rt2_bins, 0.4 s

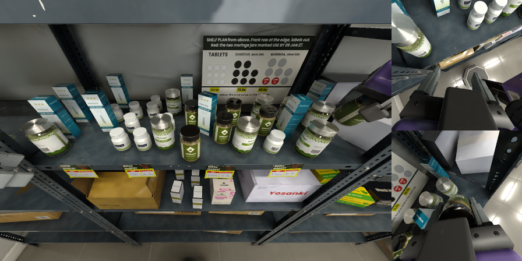R 422 -414 1391, 57 -39 -72, -71 -67 -21, 60. L 302 397 1300, 43 -30 -85, -57 -82 0, 76. Base. Head 0 40. Camera 135 0 1552, 77 0 -64, 0 -100 0

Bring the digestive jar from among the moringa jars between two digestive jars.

0 127 201 134 129 125 143 110 128 128 128 128 128 128 48 128 128 128 128 128
